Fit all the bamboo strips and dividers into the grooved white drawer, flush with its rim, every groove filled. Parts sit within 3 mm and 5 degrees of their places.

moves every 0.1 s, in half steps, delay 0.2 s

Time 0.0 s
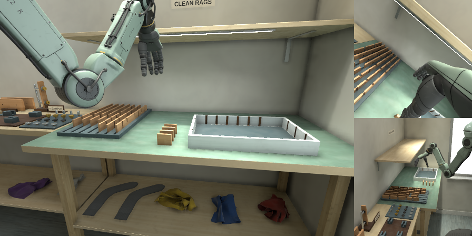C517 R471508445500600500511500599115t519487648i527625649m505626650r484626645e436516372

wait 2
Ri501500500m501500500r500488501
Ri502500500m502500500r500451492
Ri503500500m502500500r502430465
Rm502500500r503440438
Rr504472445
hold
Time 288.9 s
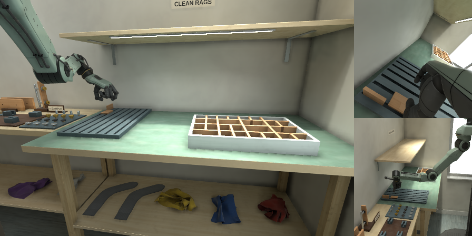C517 R393552514504599514599498486031t521522631i522591633m508552590r487548580e384504423

R500538502
R502520500
hold
hold
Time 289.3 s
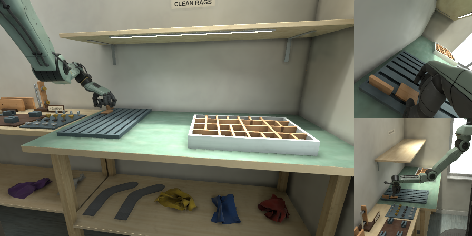C517 R392563515503599514599499486031t521522631i522591633m508552590r487548580e382503424

hold
R502510500500498502500
R502522500
R500526502
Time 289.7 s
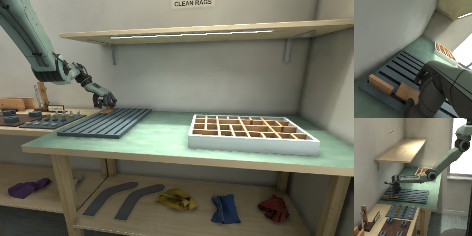C517 R392563515503599514599499487031t521522631i522591633m508552590r487548580e383503424

R500522504
R500516502
R500512500
R500508502
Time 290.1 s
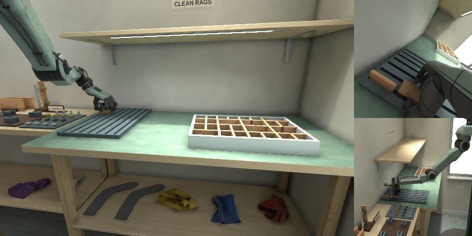C517 R392568515502599514599499487031t521522631i522591633m508552590r487548580e383502425

R500506502
hold
hold
Rt501499500
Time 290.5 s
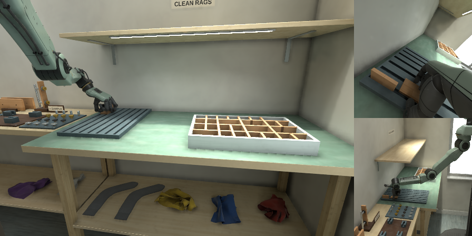C517 R392570515502599514599500487031t521521631i522591633m508552590r487548580e383501425

hold
Rt501502498i501497498
Rt501505498i501496498
hold
Ri500497499
Ri500494499
hold
